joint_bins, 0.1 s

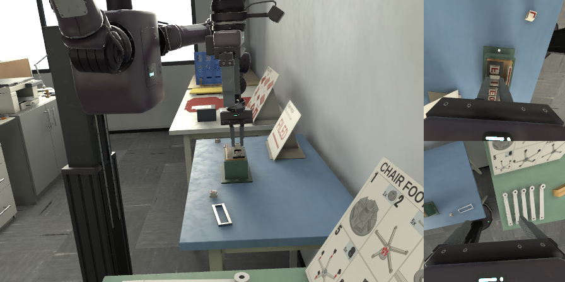R joints -4 136 18 118 -73 44 134, 392 -329 1181, 0 0 -100, 0 -100 0, 110. L joints 98 55 -118 127 -70 -9 77, 350 206 907, 1 0 -100, -99 -14 -1, 19. Torso joints 773. Base. Camera 464 -1046 1313, -16 94 -30, 99 14 -6

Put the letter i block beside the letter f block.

128 128 128 128 128 128 128 255 126 128 127 126 130 126 126 0 128 128 128 128
